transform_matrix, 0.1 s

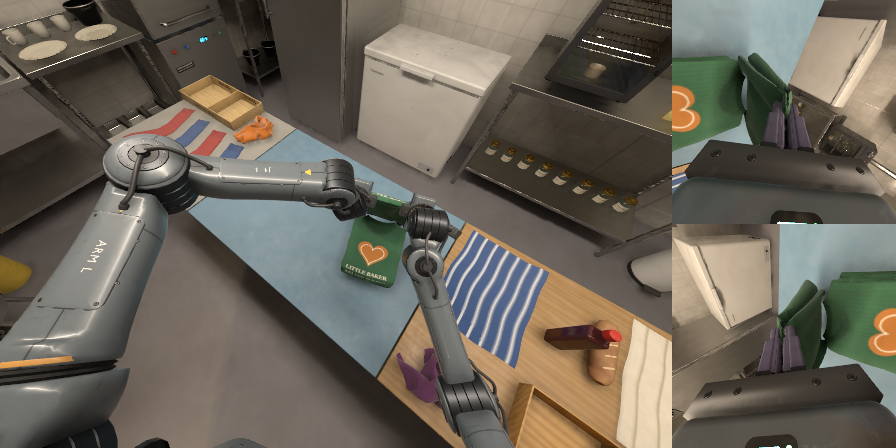R 651 -88 244, 72 3 -70, -70 2 -72, 7. L 655 60 245, 71 -8 -70, 70 -3 72, 8. Base. Head 17 60. Camera 224 20 798, 48 15 -87, 30 -95 0
right matrix: 0.005 -0.697 0.717 0.651 -0.999 0.024 0.030 -0.088 -0.038 -0.717 -0.696 0.244; gripper: 0.007
left matrix: 0.073 0.697 0.713 0.655 0.997 -0.026 -0.077 0.060 -0.035 0.716 -0.697 0.245; gripper: 0.008
base: 0.000 0.000 0.000
head: 0.302 1.049

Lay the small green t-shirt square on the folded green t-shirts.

right matrix: 0.007 -0.669 0.743 0.638 -0.999 0.019 0.026 -0.087 -0.032 -0.743 -0.669 0.239; gripper: 0.004
left matrix: 0.075 0.666 0.742 0.643 0.996 -0.022 -0.081 0.060 -0.038 0.746 -0.665 0.239; gripper: 0.005
